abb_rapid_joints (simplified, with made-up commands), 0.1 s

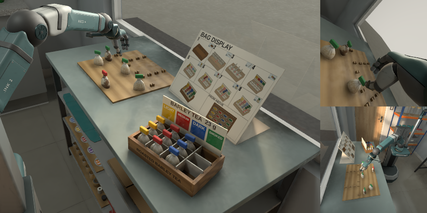R joints 49 46 63 20 -8, 574 -583 133, 11 -24 -96, 71 -66 25, 34, tips 15 23 124, 21 71 125, 4 71 125. Torso joints 473. Base. Camera -549 -198 642, 72 -39 -57, -44 -90 5
MoveAbsJ [49.4,45.6,63.3,19.6,-7.6], v10, fine, tool0;
g_MoveTo 33.6;
Set_thumb [14.6,22.9,123.8];
Set_index [20.8,71.4,125.2];
Set_middle [3.9,71.5,124.9];
Set_torso [473.3];
Set_base [0.0,0.0,0.0];

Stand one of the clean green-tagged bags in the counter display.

MoveAbsJ [49.6,47.6,62.8,18.1,-7.7], v100, fine, tool0;
g_MoveTo 33.7;
Set_thumb [14.7,22.7,123.8];
Set_base [0.1,0.0,0.0];
